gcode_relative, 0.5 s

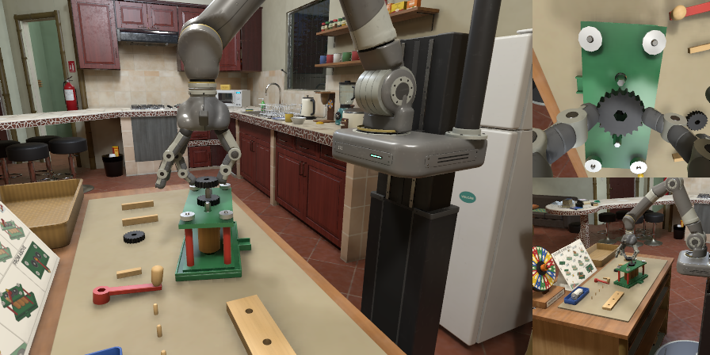R 525 -67 215, 0 0 -100, 93 -36 0, 44, tips 0 -35 175, 30 96 176, 0 32 177, -30 95 176. Base. Camera 754 646 412, -46 -85 -26, -88 47 0

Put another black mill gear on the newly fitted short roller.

G91 G1 X6.6 Y18.1 Z-30.9 A0.2 B0.0 C1.9 S29.0
